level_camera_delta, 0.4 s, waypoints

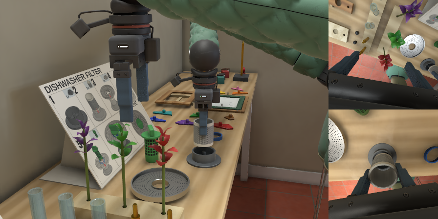R 107 334 887, 0 100 0, 16 0 99, 57. L -55 160 546, 0 100 0, 15 0 99, 110. Camera 440, -1 30 95, 100 2 0

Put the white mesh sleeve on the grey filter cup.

R502499497500500500494 L500500500500500500500
